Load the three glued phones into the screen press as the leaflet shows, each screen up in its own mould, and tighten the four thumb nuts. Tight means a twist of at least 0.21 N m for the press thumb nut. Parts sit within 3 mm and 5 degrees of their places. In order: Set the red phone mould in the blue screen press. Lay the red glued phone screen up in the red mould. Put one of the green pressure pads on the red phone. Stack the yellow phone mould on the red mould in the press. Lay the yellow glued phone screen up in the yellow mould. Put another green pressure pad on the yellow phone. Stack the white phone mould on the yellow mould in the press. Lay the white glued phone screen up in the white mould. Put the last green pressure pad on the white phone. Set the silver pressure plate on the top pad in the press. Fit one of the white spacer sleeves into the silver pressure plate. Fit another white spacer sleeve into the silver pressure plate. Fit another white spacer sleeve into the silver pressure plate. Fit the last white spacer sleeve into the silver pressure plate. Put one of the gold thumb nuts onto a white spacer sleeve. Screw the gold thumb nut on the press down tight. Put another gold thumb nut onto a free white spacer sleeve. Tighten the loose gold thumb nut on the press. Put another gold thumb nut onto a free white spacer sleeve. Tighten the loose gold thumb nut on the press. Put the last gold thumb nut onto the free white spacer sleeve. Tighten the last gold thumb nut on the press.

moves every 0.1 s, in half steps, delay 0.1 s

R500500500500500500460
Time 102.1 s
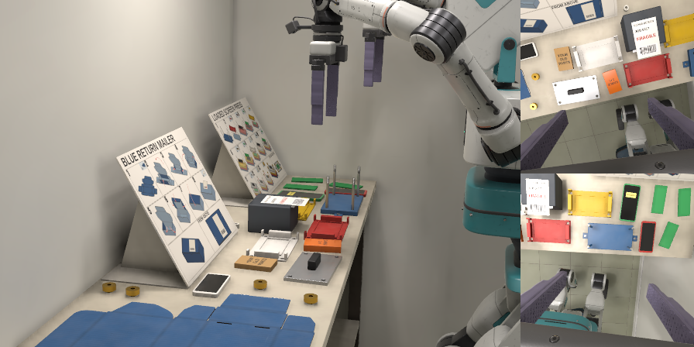C513 R579550754500600500531500595128e648501780 L538561660500600500531500595128e586512605

R494512491500508500460e491504504 L507516495e497512484
R485532474500520500460e477512507 L517540484e494528460
R473554456500532500460e462518503 L529568470
R462572442500544500471e450520493 L539590460e500556425
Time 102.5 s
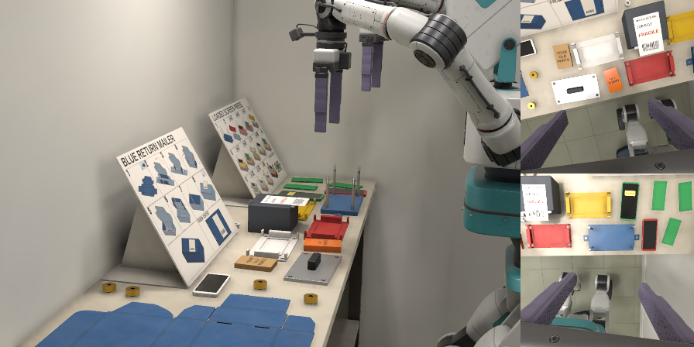C513 R577555751500600500541500591091e646502780 L541567657500600500531500595128e586514601

R456584433500552500500e443518478 L547600456
R456588429500556500500 L546606454
R458588429500556500500 L547604456e507576431
R458588429498556502500 L547602458
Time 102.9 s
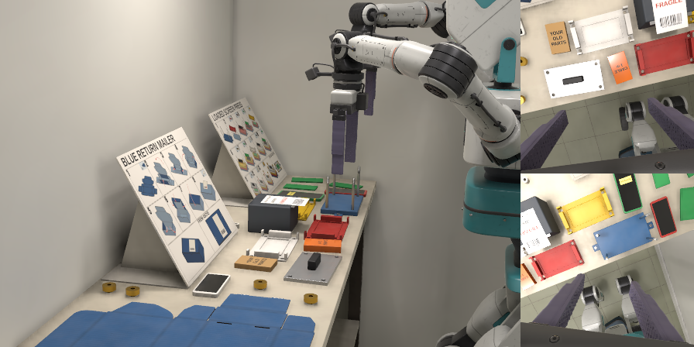C513 R568573736501600501573499569072e634506776 L551589648499600500531500595128e587526584

R454588430498556502500 L540584464
R454588431498556502500 L530560474e510552468
R456588431498554500500e440536444 L516534487e502536481
R456588431500554500500e438546445 L505514495
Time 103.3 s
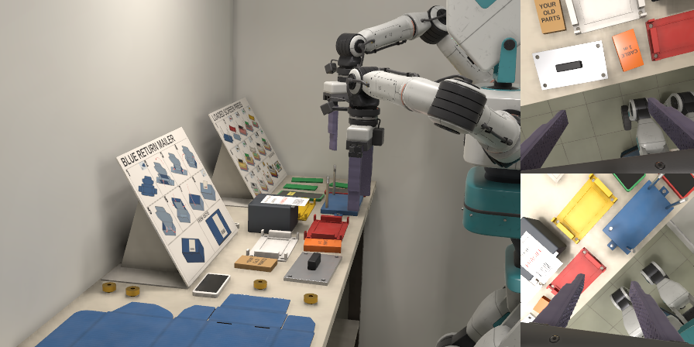C513 R559592721500600500594499533072e622509762 L558606641500600500531500595128e589541573

R454588431500556502500e436560451
R454588429498556502500e436578462
R461588436498548502500e440588473
R468590451500540502500e453584477
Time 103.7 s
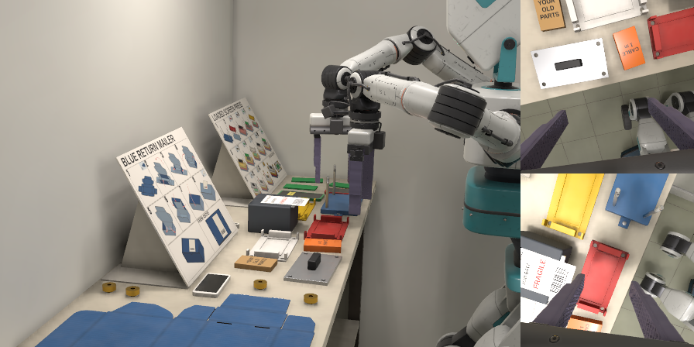C513 R549612706501600500600499493072e608523752 L558606641500600500531500595128e589543572

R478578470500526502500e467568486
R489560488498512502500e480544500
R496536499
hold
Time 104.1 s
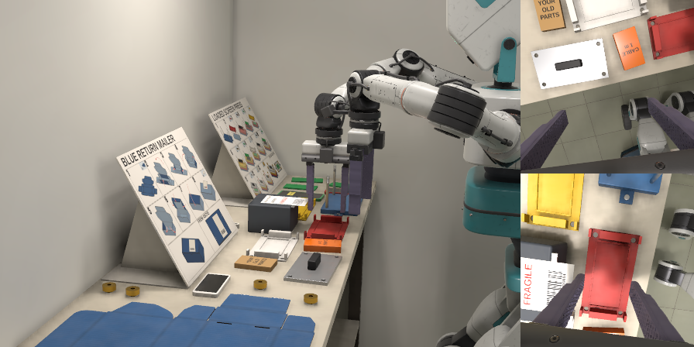C513 R546627700501600500597499477072e599538748 L558606641500600500531500595128e589543572

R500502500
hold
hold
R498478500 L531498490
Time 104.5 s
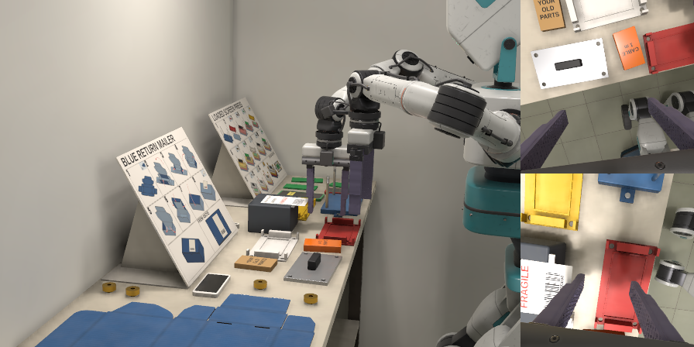C513 R546628700500600500597500477072e599539748 L558606641500600500531500595128e589543572

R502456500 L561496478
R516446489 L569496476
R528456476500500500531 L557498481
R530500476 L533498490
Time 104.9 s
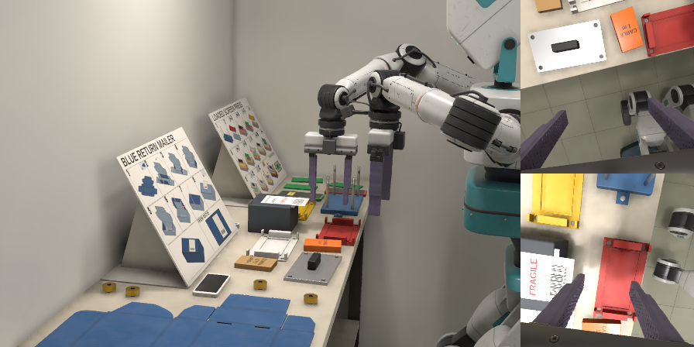C513 R548619698500600500597500477072e601535749 L570606637499600500531500595128e594548567

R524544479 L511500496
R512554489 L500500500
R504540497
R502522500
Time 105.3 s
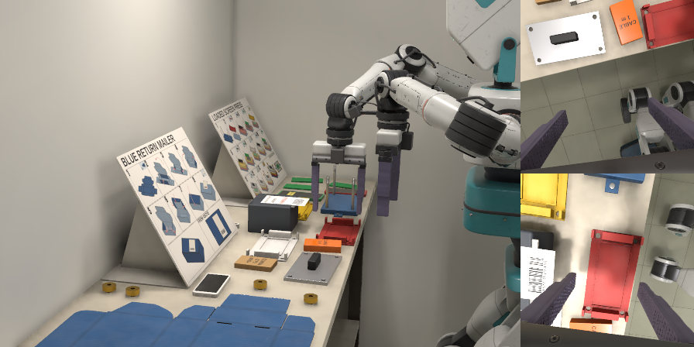C513 R552625695500600500597500477099e601535747 L573606636500600500531500595128e596550565

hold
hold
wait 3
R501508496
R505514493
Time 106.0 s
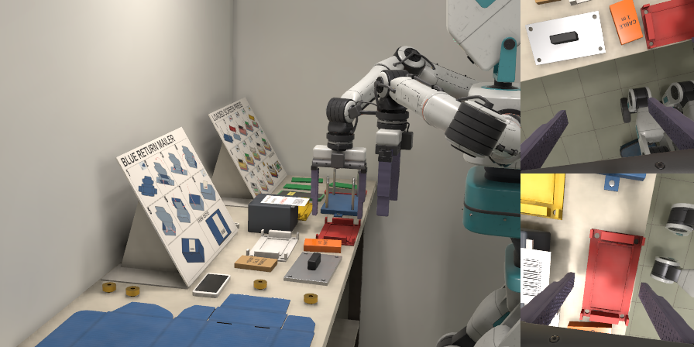C513 R552628695500600500597500477103e600536747 L573606636500600500531500595128e596550566

R507516493
R507516495
R504528497e491524504
R500540500e489532504
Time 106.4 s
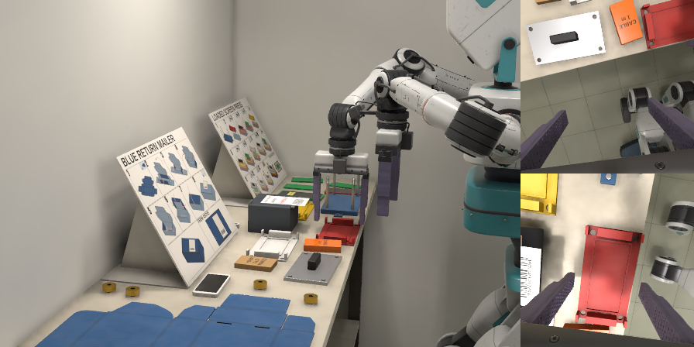C513 R553632693500600500597500477103e600538747 L573606636500600500531500595128e596550566

R498536500500500500500
R500524500
R500514500
hold
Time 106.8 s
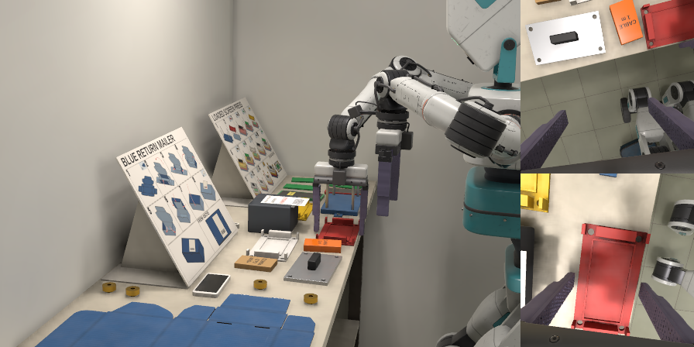C513 R553638693500600500597500477103e598543747 L572606636500600500531500595128e596550566

R498502500
R500500500500500500484
hold
hold
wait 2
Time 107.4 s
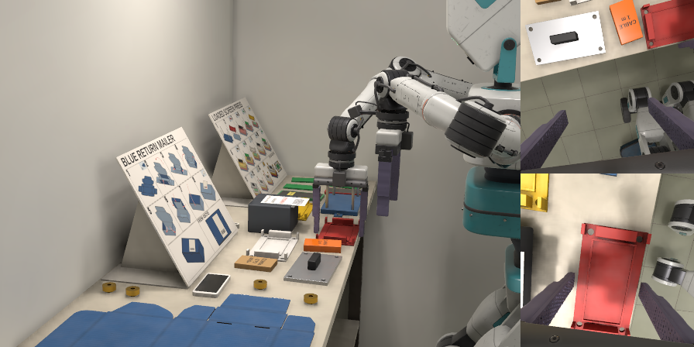C513 R553639693500600500597500477103e598543747 L572606636500600500531500595128e596550566

hold
hold
hold
R500474500
R500442502
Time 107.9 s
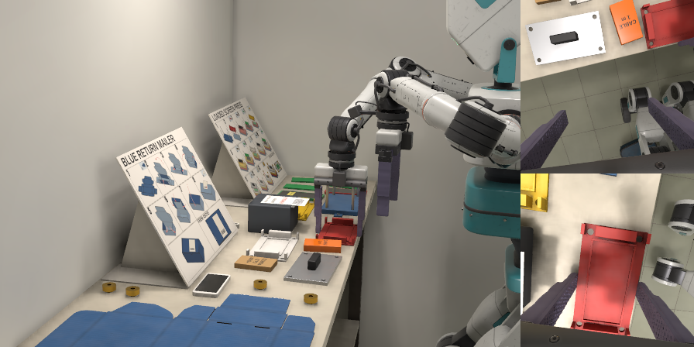C513 R553639693500600500597500477094e598543747 L572606636500600500531500595128e596550566

R500412510
R505398524
R508402553
R514418581
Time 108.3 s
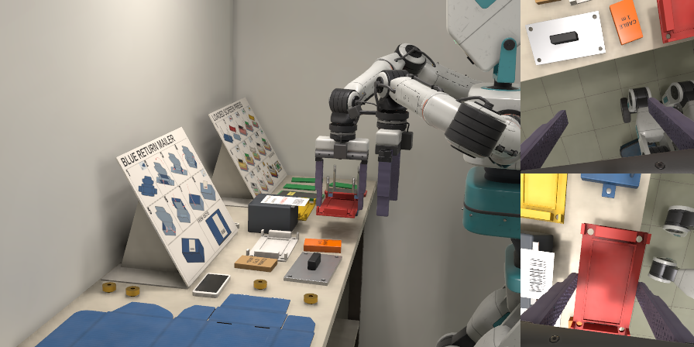C513 R554620697500600500597500477094e601535751 L572606636500600500531500595128e596550566

R515436601e540456580
R517450609
R518470615
R517488621
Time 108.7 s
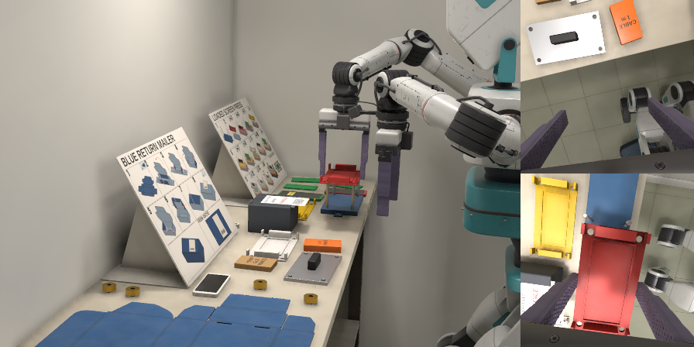C513 R557607719500600499597500477094e610525768 L572606636500600500531500595128e596550566

R518496623
R519498619e549500576
R518500615e549502566
R516502605
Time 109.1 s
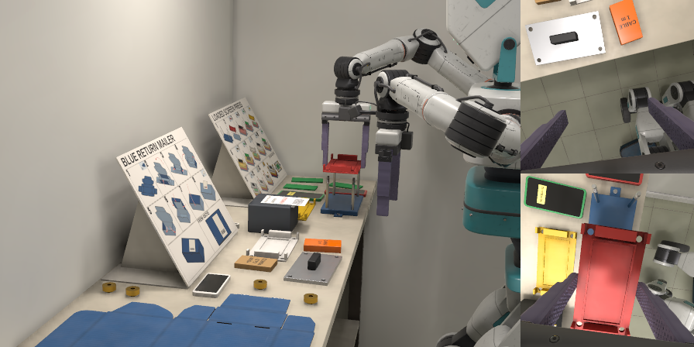C513 R561606745500600499597500477094e620525787 L572605636500600500531500595128e596550565

R511512577
R506520544
R501520518
R499512504
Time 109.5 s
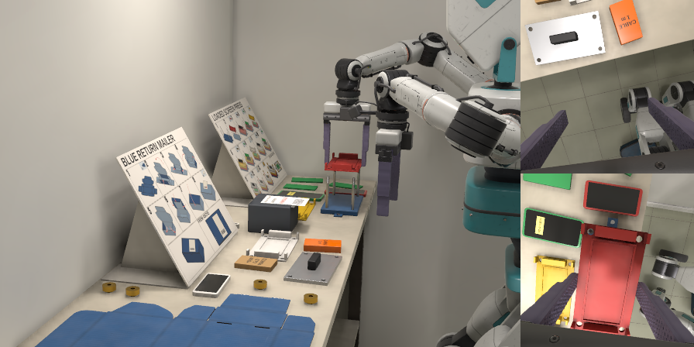C513 R563609760500600500597500477094e627528797 L573606636500600500531500595128e596550566

hold
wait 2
R500502498
R497504496
R498510498
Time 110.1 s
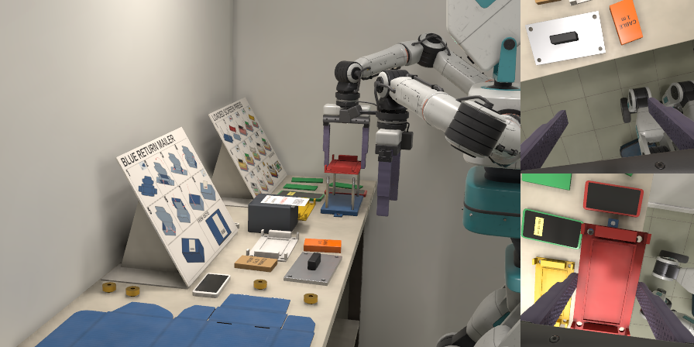C513 R563610760500600500597500477094e627529797 L572606636500600500531500595128e596550566

R498512500
R500516500
R500520500
R500536500
